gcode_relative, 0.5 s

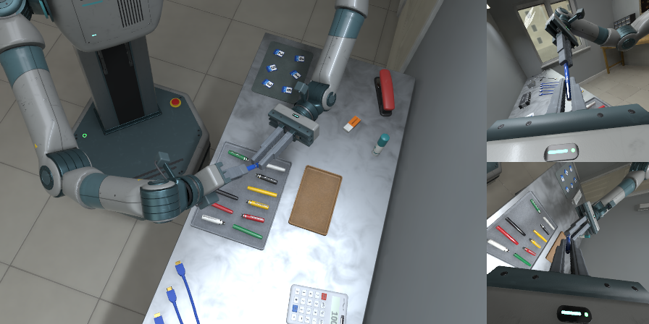R 653 109 236, -22 79 -58, 18 61 77, 11. L 632 176 198, 41 -91 -1, -89 -40 -21, 12. Camera 1089 -159 1263, -39 25 -89, 44 90 6

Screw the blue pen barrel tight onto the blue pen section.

T1 G91 G1 X-0.3 Y1.1 Z0.2 A-28.5 B37.2 C-44.0 S7.3
T2 G91 G1 X0.0 Y0.0 Z0.0 A0.0 B0.0 C0.0 S0.1
